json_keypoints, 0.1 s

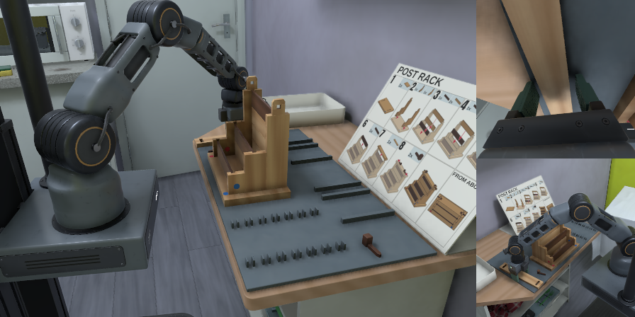R 409 404 22, 0 0 -100, 19 -98 0, 64. Base. Camera 307 -706 457, 9 90 -42, 99 -11 -2
{"arm": {"points": [409.5, 404.0, 141.8, 401.6, 445.0, 21.8, 417.1, 362.8, 21.8]}, "base": [0.0, 0.0, 0.000]}

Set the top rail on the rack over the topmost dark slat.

{"arm": {"points": [409.5, 403.9, 141.6, 405.4, 425.3, 21.6, 413.5, 382.4, 21.6]}, "base": [0.1, 0.0, 0.000]}
